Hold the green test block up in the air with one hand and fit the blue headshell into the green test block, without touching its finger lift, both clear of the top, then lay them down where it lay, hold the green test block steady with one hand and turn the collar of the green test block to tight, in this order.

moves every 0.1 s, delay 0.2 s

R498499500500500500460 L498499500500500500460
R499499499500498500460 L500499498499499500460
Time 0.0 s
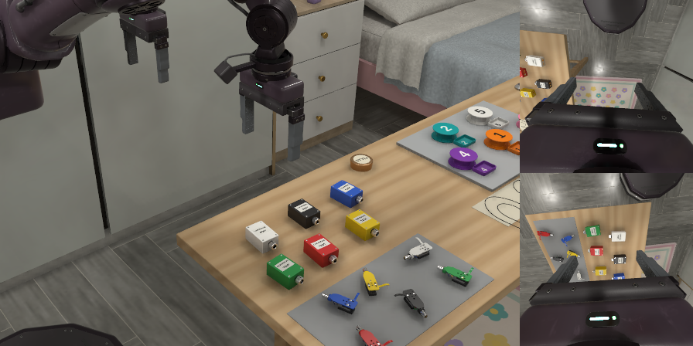C533 R506639486500600500436500577110e464548428 L444635555500600500436500577110e379522576

R501498497500496500460e499494504 L503499494497497500460
R504496495500492500500e496487506 L508498488494494500460
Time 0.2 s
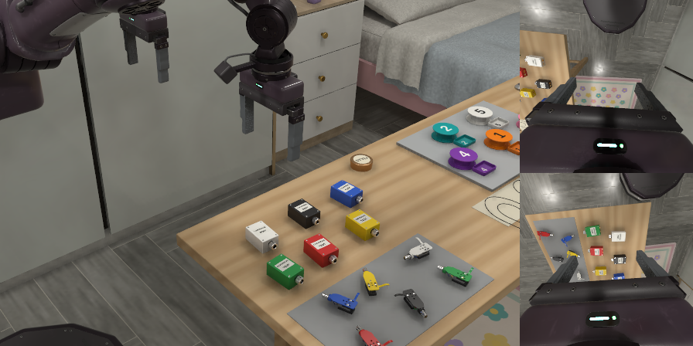C533 R506639486500600500436500577110e464548428 L444635555500600500436500577110e379522576

R506495493500487500460e495487506 L513497481491490500461
R508494491500484499460e496491504 L517496476489488500500
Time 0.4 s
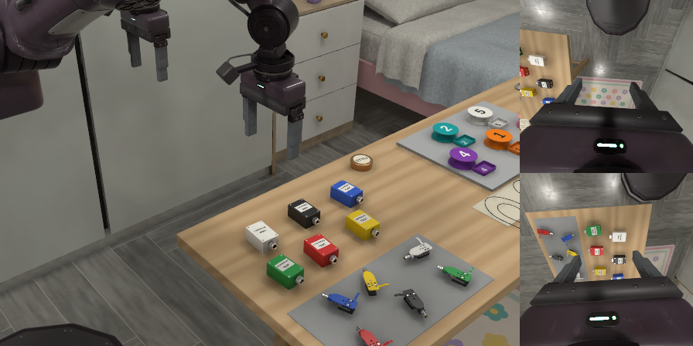C533 R507639485499600500433500574089e463547429 L445635553500600497434502575082e380522576

R509494490500482499465 L519495474488487501500
R509494489500482500500 L519495473487486501500
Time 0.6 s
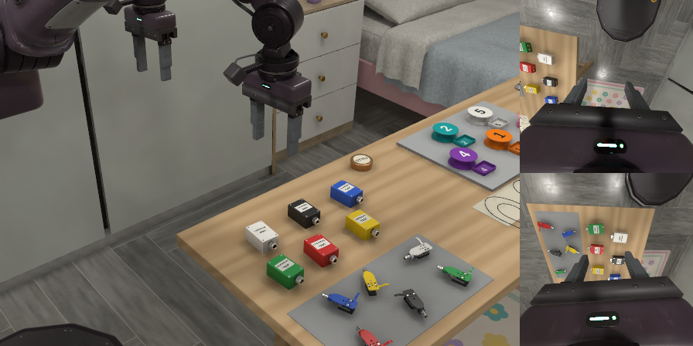C533 R508638484500600500425500566060e462544430 L449634548500599489428507569065e382524579

R509494489500482500500 L519495473487486500500
R509494489500481500500 L520495474487486500500
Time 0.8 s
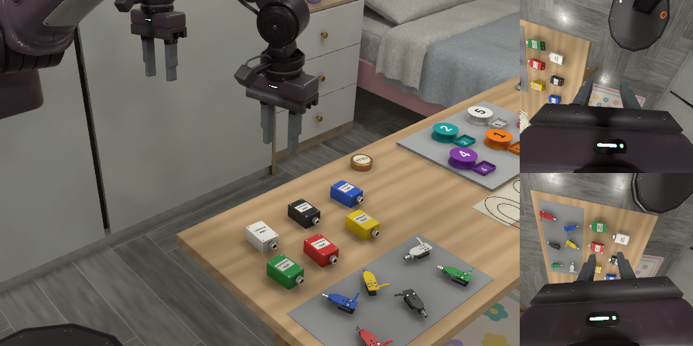C533 R511637481500600500417500555032e461543430 L453633542501598480421512560050e385527582

R509493490500481500500 L520495474487486500500
R509493490500482500500e500498503 L520495473487486500500
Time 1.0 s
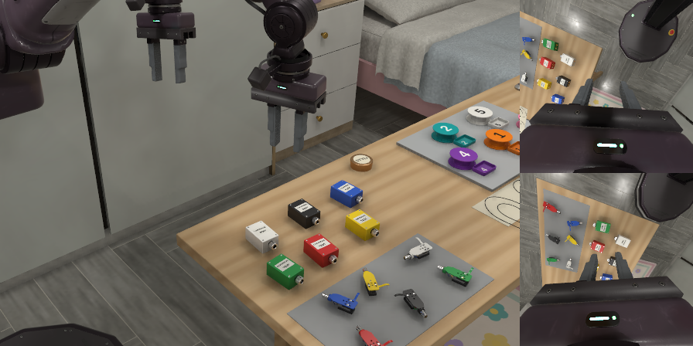C533 R513636479500600500410500543032e460541430 L458632536503596471415518550050e388531586

R509494489500482499500 L520494473487486500500
R509494489500482499500 L520494473487486500500
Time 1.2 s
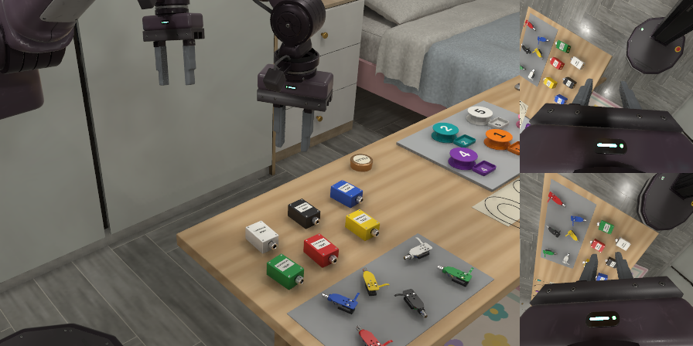C533 R516634477499600500404499529032e460540431 L463632531506592462410521538050e390536589

R509494489500481500500 L520494474487486500500
R509494489499481500500 L520494475487486500500
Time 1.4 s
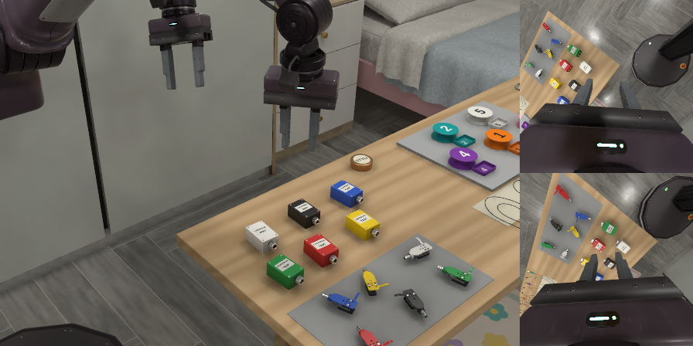C533 R518633474500600501401500516032e459540431 L468630525510588454407524526050e393540591

R509494490499482500500 L521494475487486500500
R508494490500482500500 L521493474487487500500
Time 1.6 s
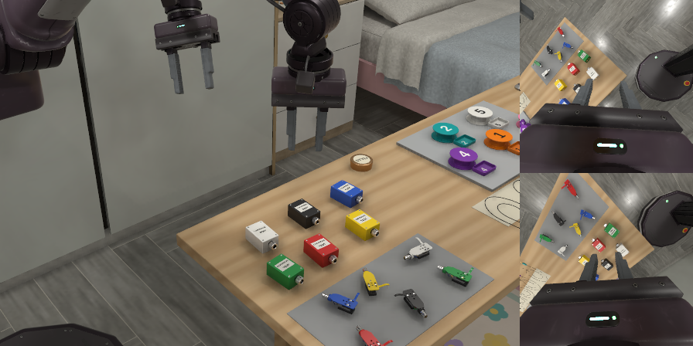C533 R520632473500600501400500505032e459539432 L471630520514585449405525517050e396545593

R508494489500481499500 L521493474487486500500
R509493489500482499500 L520494475487486500500
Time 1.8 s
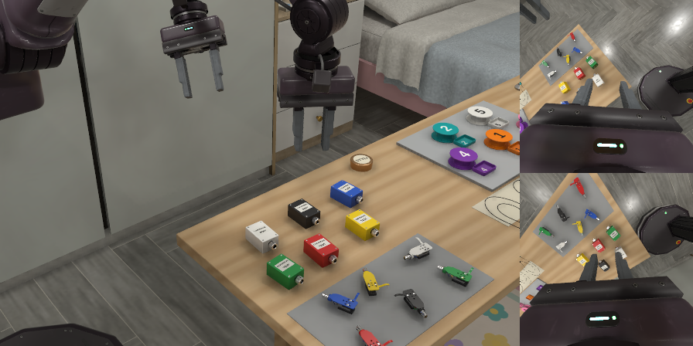C533 R522631470500600500400500491032e459537434 L476628515519580443403526504050e398550594

R509493489500482500500 L520493475487486500500
R509494490500481500500 L521493475487486500500
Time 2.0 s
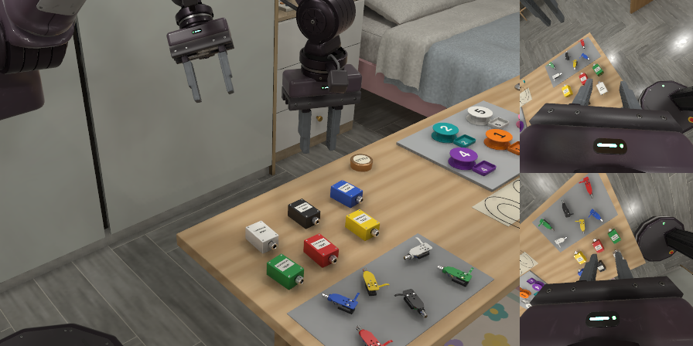C533 R524630468500600500403500477032e458536435 L481627509525574437404525491050e401554595

R509494490500481500500 L522494476487486500500
R509494490500482500500e505500507 L521494476487486501500
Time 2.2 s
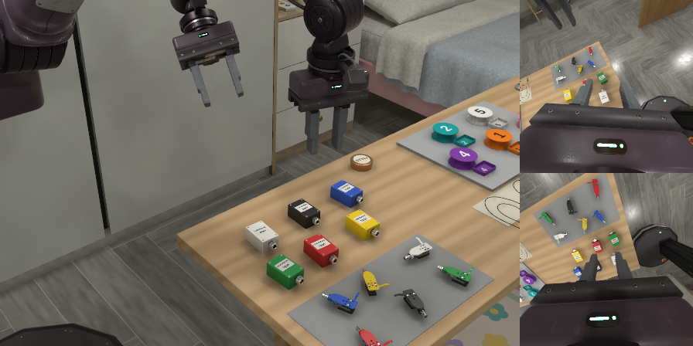C533 R527629465500600500408500460032e458535437 L487625502533566433406523476050e403559594

R509493489500482499500e507504503 L520493476487486501500
R509494489500482499500e507504503 L520493476487486500500
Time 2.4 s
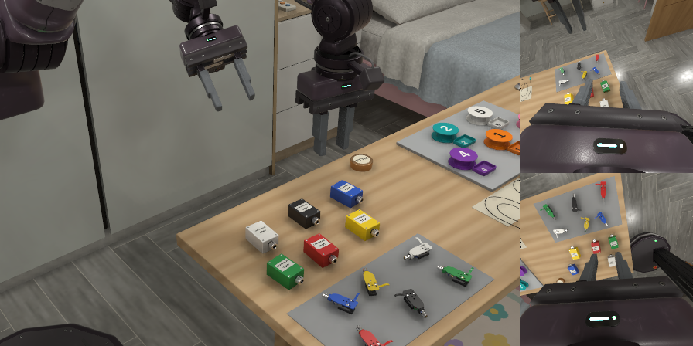C533 R530628463500600500415500447032e459534439 L493624497540560430409519464050e406564593

R508494489500482500500 L521492476487486500500
R508494490500482500500 L520493478488486500500
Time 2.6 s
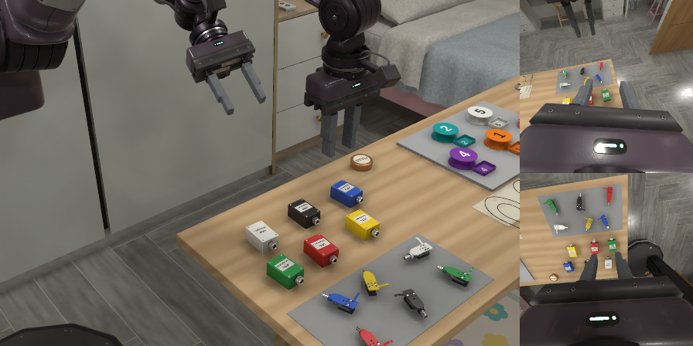C533 R532626460500600500423500436032e459534439 L497623491547553429413514452050e408569591

R508494491500483500500e507503507 L519494480488487500500
R506495492500486500500e508506504 L515495484491490500500
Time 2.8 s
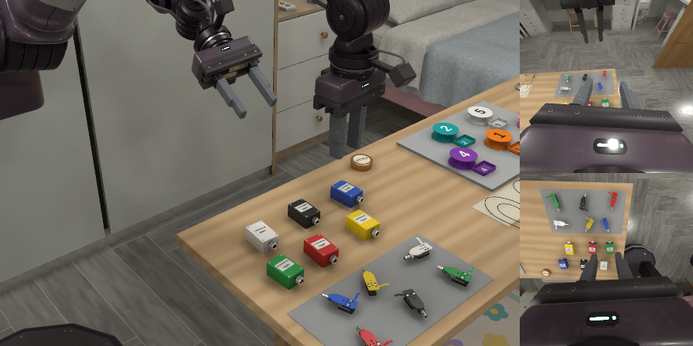C533 R534625458500600500433500426032e460534440 L503622486554547430419508442050e410573588

R504496495500491500500 L509496489494493500500
R501497497500495499500 L504497494496496499500
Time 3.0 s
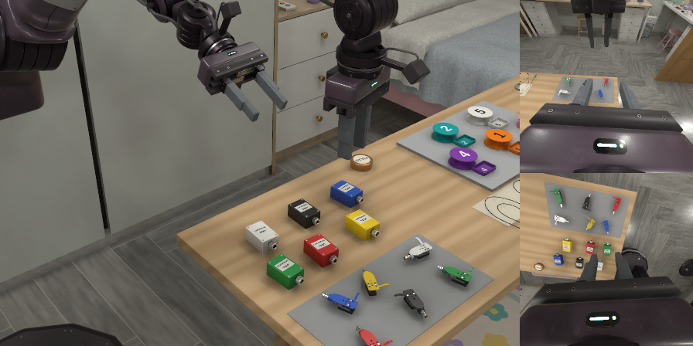C533 R536624456499600500442500418032e461534441 L507621482560541432424503435050e412578585

L500498499
hold
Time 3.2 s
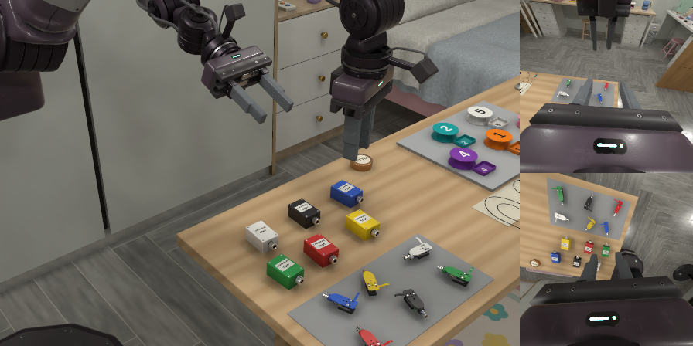C533 R538624455499600500447500415032e462535442 L509620479563538433427500431050e414580582

hold
hold
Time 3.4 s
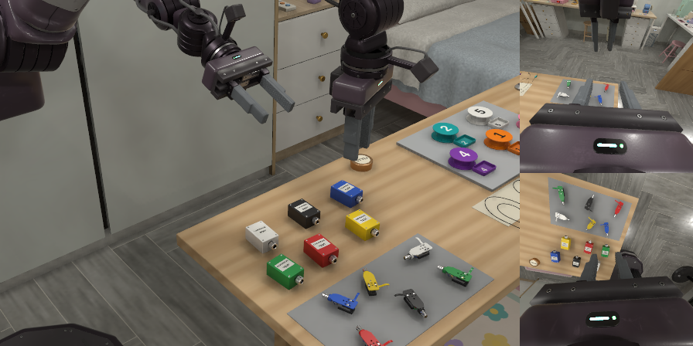C533 R538624455500600500448500414032e461535441 L509620479564537433428500431050e414581582

R499499500
hold
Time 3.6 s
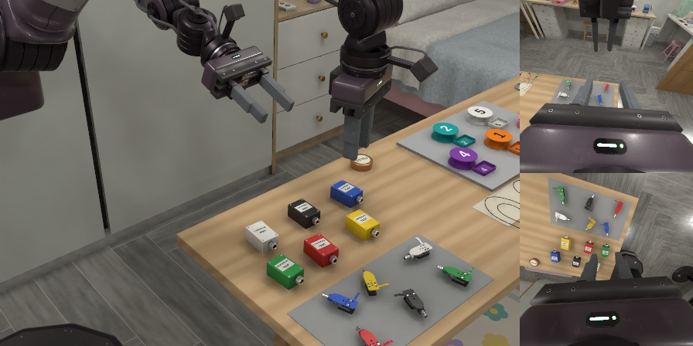C533 R537624455500600500448500415032e461535441 L509620480564537433428500431050e414581582

L497498499
hold
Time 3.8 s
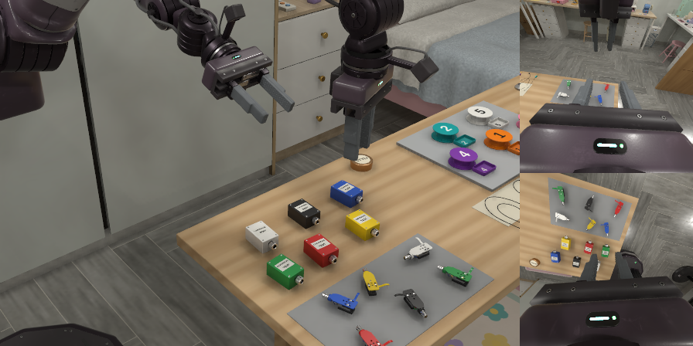C533 R538624455500600500448500415032e462535441 L509620479564538433428500431050e414581582

L497499500
hold
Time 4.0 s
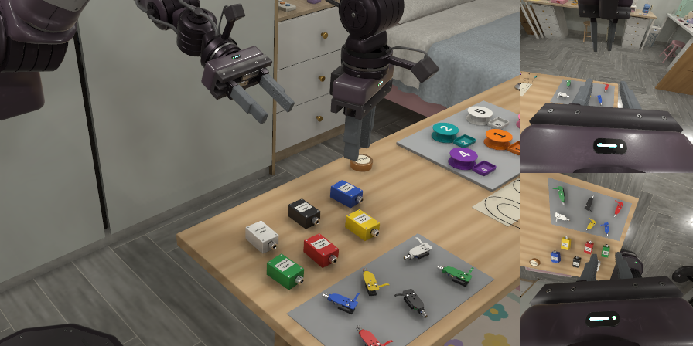C533 R538624455500600500448500415032e462535441 L509620479564537433428500431050e414581582

hold
hold
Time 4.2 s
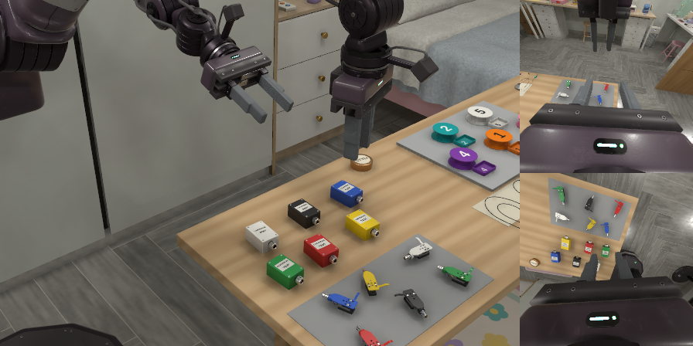C533 R538624455500600500448500415032e461535441 L509620479564537433428500431050e414581582

R498502500 L498501501
R498506500e504508503 L498506501e501505497
R498510500e504514504 L499511500e501511496
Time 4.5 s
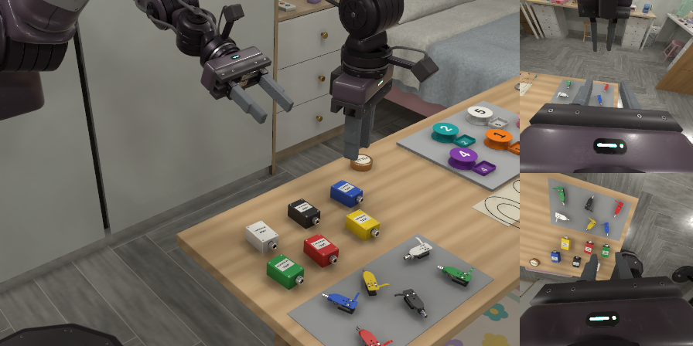C533 R538624455500600500448500415032e462535441 L509620479564537433428500431050e414581582

R498514500e503518504 L499514499e501516497
R498517500e504521503 L498517500e501520497
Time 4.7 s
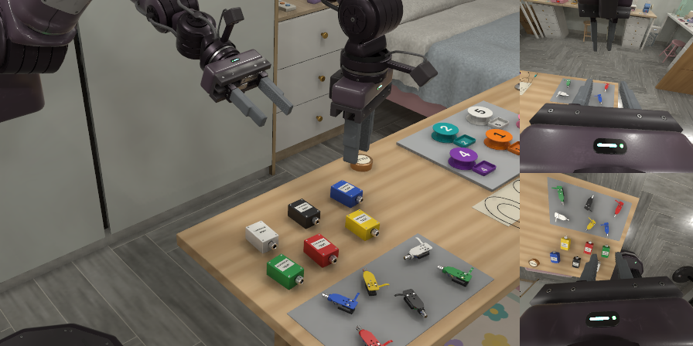C533 R538625455500600500448500415032e462536441 L509622479564538433428500431050e414581582

R498521500e504524502 L498521500e501523498
R498525500e505525502 L498524500e501525497
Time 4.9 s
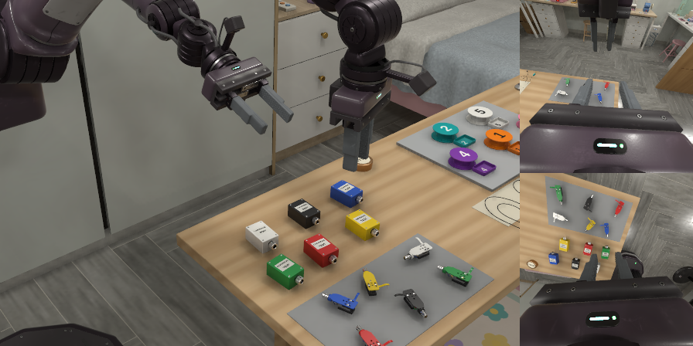C533 R538630455500600500448500415032e462539442 L509626479564538433428500431050e414585582

R498525500e505525502 L498525500e501525497
R498523500e505525502 L498523500e501525497
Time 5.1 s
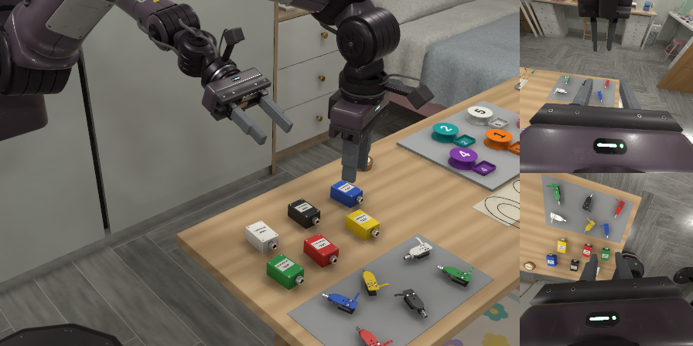C533 R538635455500600500448500415032e462544441 L509631479564538433428500431050e414590582

R498520500e504524502 L498521501e501523498
R498519500e504523503 L498520501e501522498
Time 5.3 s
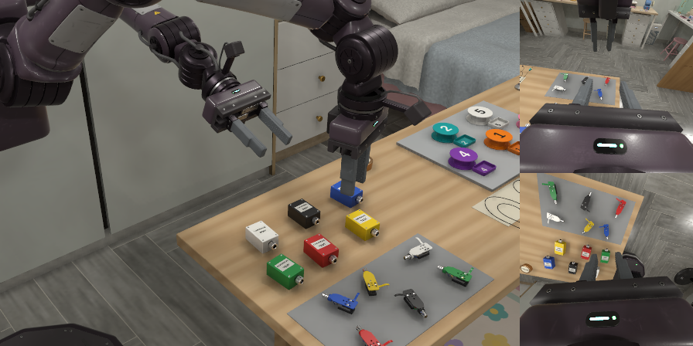C533 R538640455500600500448500415032e462549441 L509636479564537433428500431050e414595582

R498520501e504523503 L498520500e501522497
R498521500e504523503 L499520500e501523497
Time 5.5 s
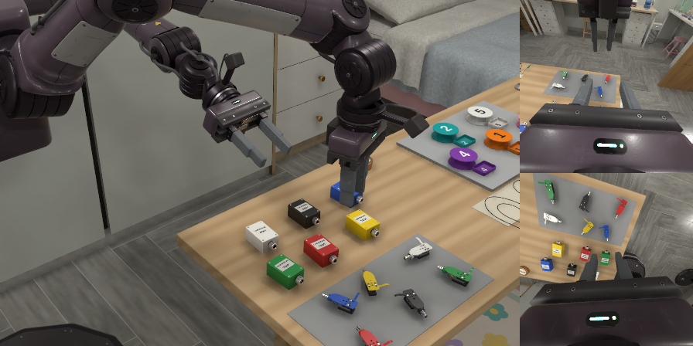C533 R538644455500600500448500415032e462554441 L509641479564537433428500431050e414600582

R498521500e504523503 L499521500e501523497
R498519500e504523503 L498520500e501522498
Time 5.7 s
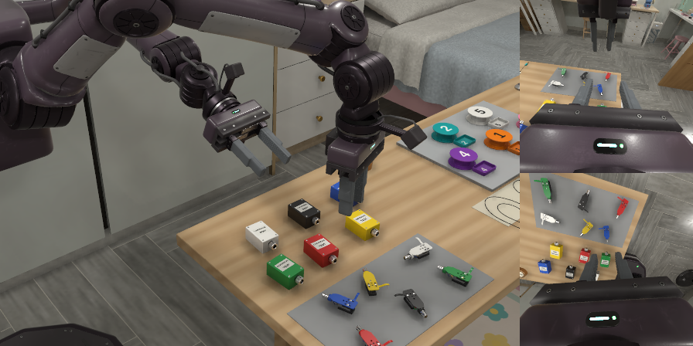C533 R538650455500600500448500415032e462559441 L509646479564537433428500431050e414604582

R498519500e504523503 L498520500e501522498
R499520500e504523502 L498520501e501523498
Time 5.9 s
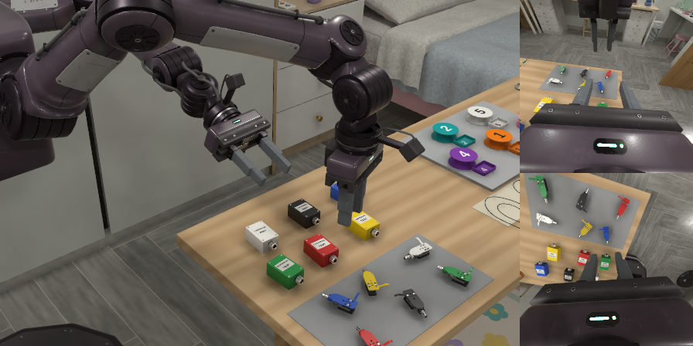C533 R538655455500600500448500415032e462564441 L509651479564538433428500431050e414609581

R498519500e504522503 L498520500e501522498
R498518500e503522503 L499518500e501521497
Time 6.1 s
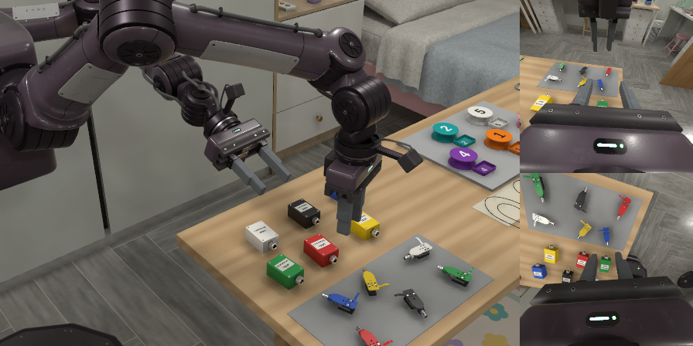C533 R538659455500600500448500415032e462568441 L509655479564537433428500431050e414614581

R498520500e504523503 L499520500e501522497
R499520500e504523503 L498519500e501522498
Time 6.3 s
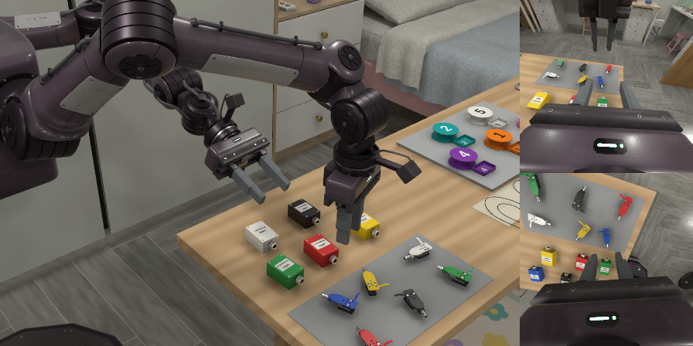C533 R538664455500600500448500415032e462573441 L509661479564538433428500431050e414619582

R499519500e504523503 L498519500e501522498
R498520500e504523502 L499520501e501522498
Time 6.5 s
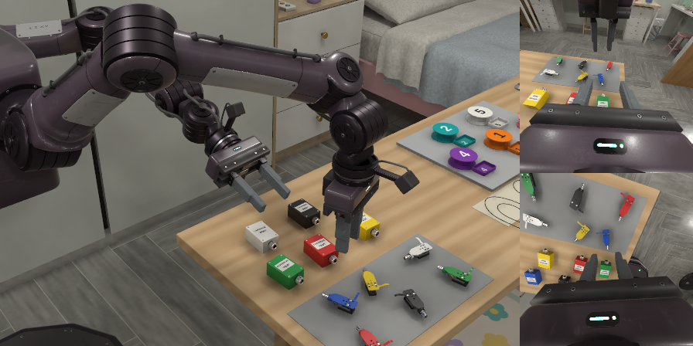C533 R538669455500600500448500415032e462577441 L509665479564538433428500431050e414623581

R498520500e503522502 L499520501e501522498
R498519500e503522503 L498520500e501522498
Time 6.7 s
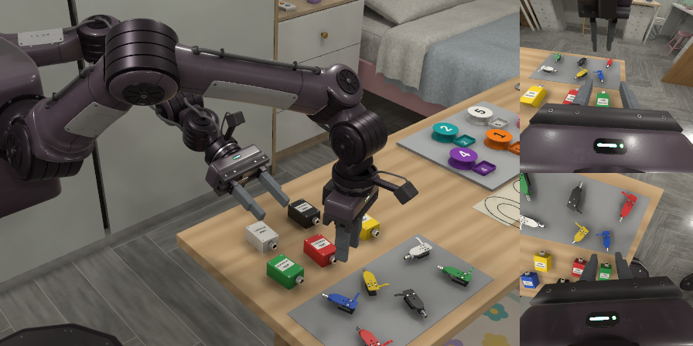C533 R538672455500600500448500415032e462582441 L509668479564538433428500431050e414628581

R498519501e503523503 L498520500e501522498
R498520500e504524502 L499521500e501523498
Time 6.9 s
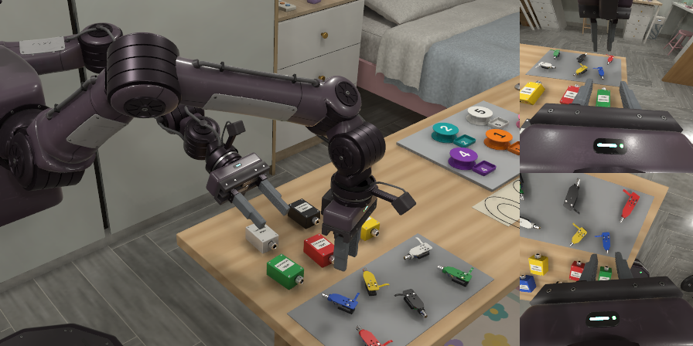C533 R538678455500600500448500415032e462587441 L509674479564537433428500431050e414632581

R499520500e504523502 L499520500e501522498
R499518500e504522503 L498518500e501521498
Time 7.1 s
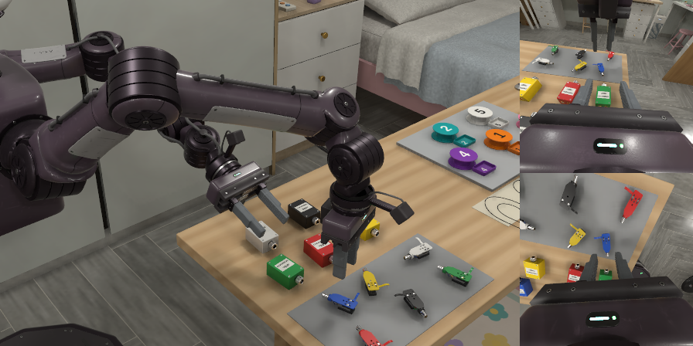C533 R537682455500600500448500415032e462591441 L509678479564538433428500431050e414637582

R498515500e502520504 L498515500e500519498
R498511500e502517504 L499511500e501516498
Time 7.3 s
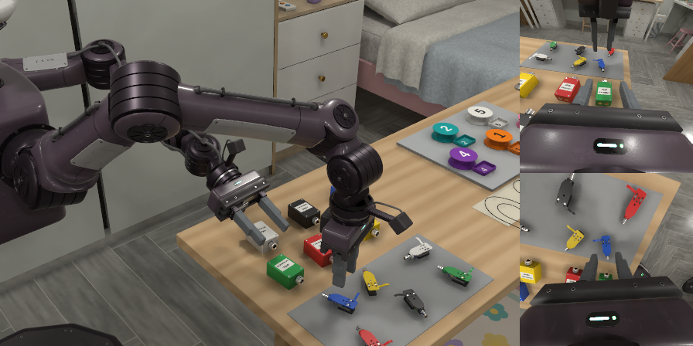C533 R538687455500600500448500415032e462596441 L509684479564537433428500431050e414642581

R498507500e503512503 L499506500e501510498
Le500505499
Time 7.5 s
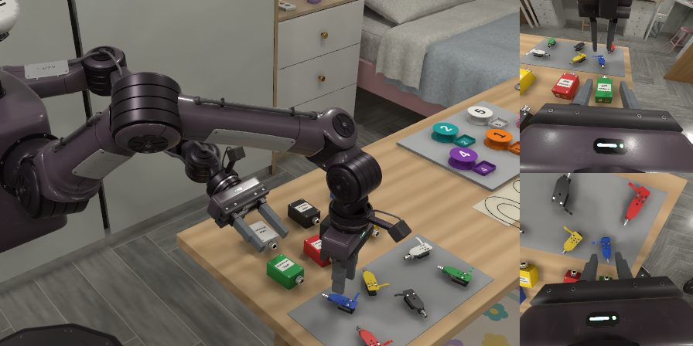C533 R538691455500600500448500415032e462600441 L509687479564538433428500431050e414646582

L498500500
hold
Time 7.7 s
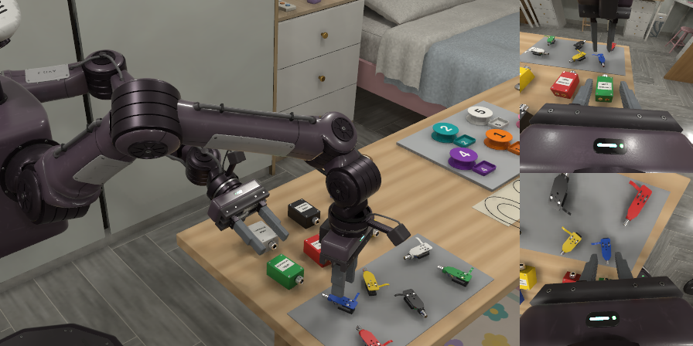C533 R538692455500600500448500415032e462603442 L509688479564538433428500431050e414648581

hold
hold
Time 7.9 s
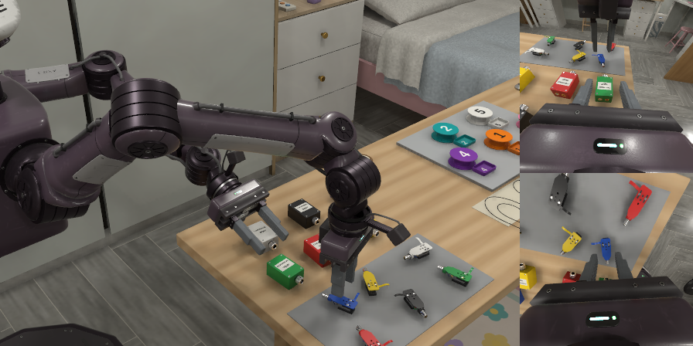C533 R537692455500600500448500415032e462602441 L509688479564537433428500431050e414648582

hold
R499501500 L499501500
R499503500 L500503499500499500500
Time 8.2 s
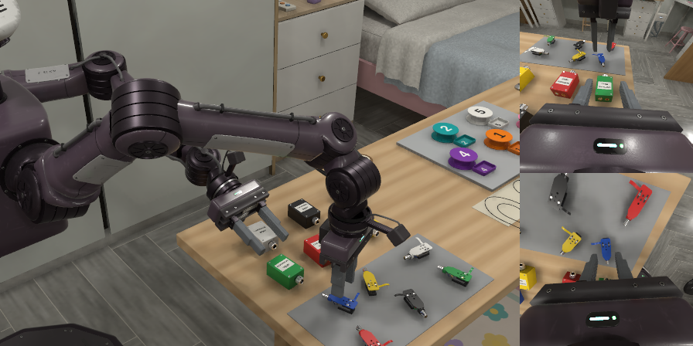C533 R537692455500600500448500415032e462603441 L509688479564538433428500431050e414648582

R499504501 L501505498
R498504501500499500500 L500505498
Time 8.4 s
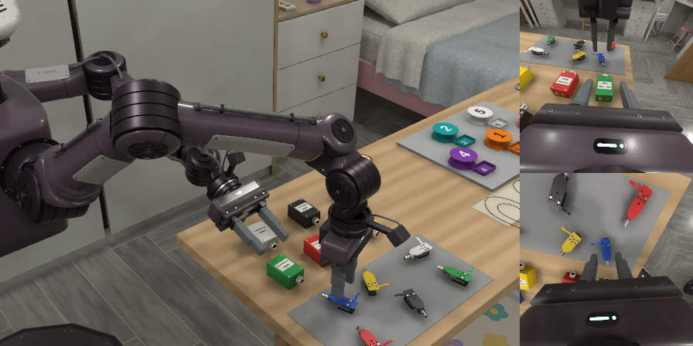C533 R538692455500600500448500415032e462603441 L509689479564538433428500431050e414649582

R498504500 L500504498
R498504500 L500504499
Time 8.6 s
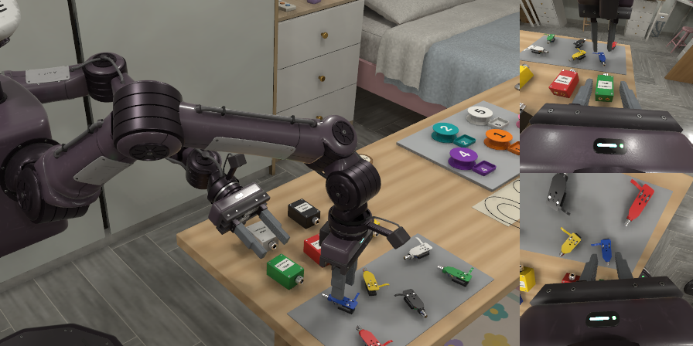C533 R538694455500600500448500415032e462603441 L509690479564538433428500430050e414649581

R499505500 L500505499500499500500
R499505501 L500505499
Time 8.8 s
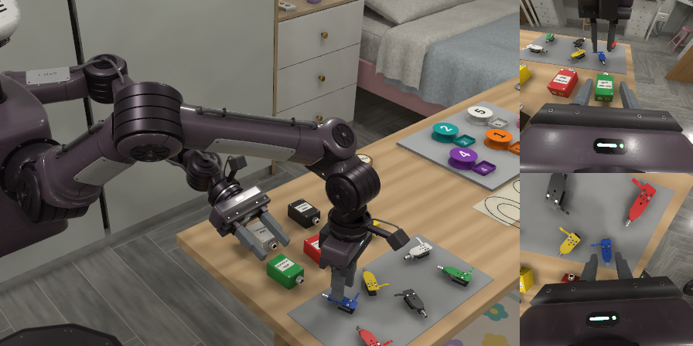C533 R537695455500600500449500414032e462603441 L510691478564538433428500430050e414650580

R499504501 L500505499
R498503500 L500504499
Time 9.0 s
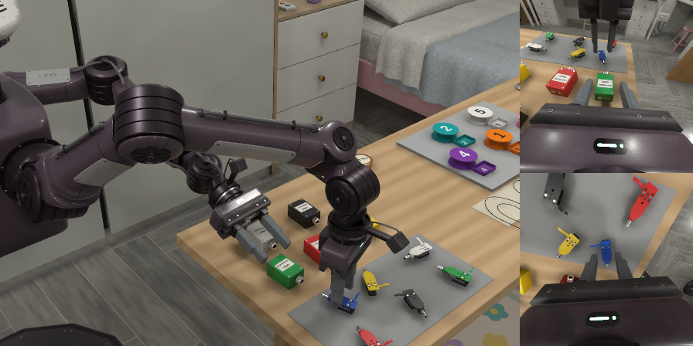C533 R537696455500600500449500414032e463604441 L510692478565538434429500430050e415651580

R498504500 L500504499
R499504500 L499504499
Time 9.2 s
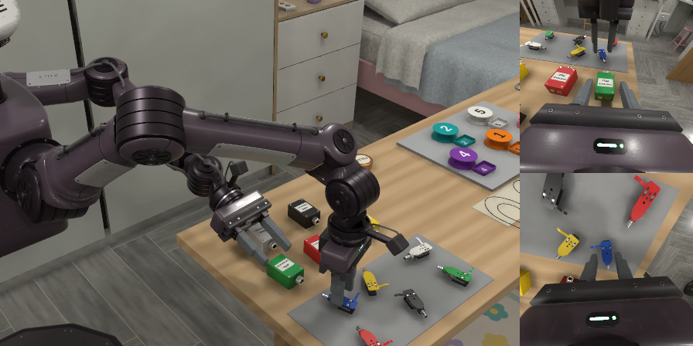C533 R538697455500600500449500414032e463605440 L510693478565538434429500430050e415651579

R499505500 L499505499
R498505500 L500505499
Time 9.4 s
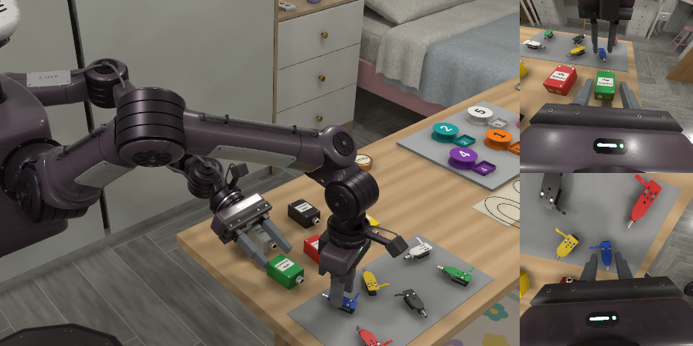C533 R537698455500600500449500414032e463605440 L510695477565538434429500430050e415652578

R498505500 L500505500
R498504500 L499505500
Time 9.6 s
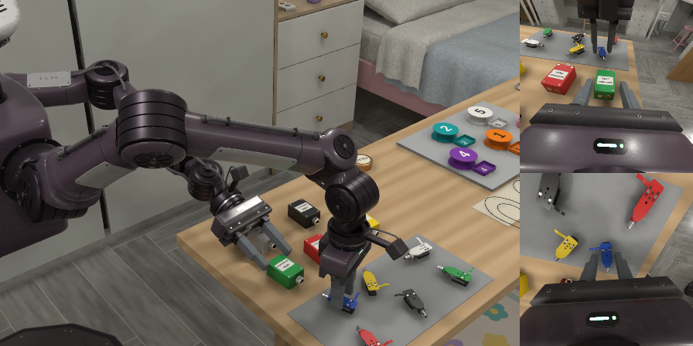C533 R538700455500600500449500414032e464606440 L511696477565538434429500430050e415653578

R498504501 L499504500
R499503501 L499503500
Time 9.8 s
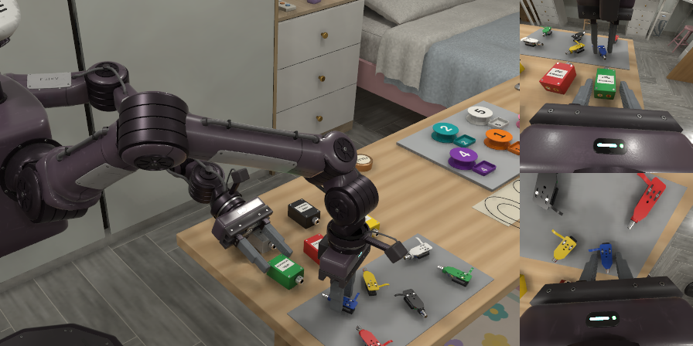C533 R537701455500600500449500414032e464606439 L511697477565538434429500430050e415653578

R499502500 L499502500
hold
